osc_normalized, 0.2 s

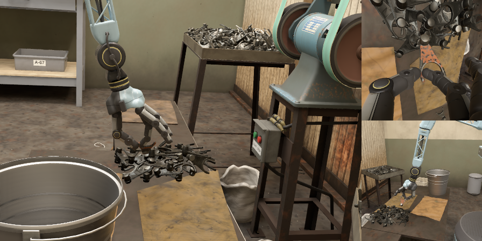R 751 125 567, 34 -6 -94, 93 -13 34, 0, tips 0 -14 174, 30 94 177, 0 9 177, -30 94 177. Camera 638 -1160 1071, 17 93 -31, 98 -16 8

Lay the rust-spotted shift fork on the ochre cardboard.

[0.106, -0.148, -0.005, 0.007, 0.019, 0.001, 1.00, 0.000, 0.000, 0.000, 0.000, 0.000, 0.000, 0.000, 0.000, 0.000, 0.000, 0.000, 0.000]
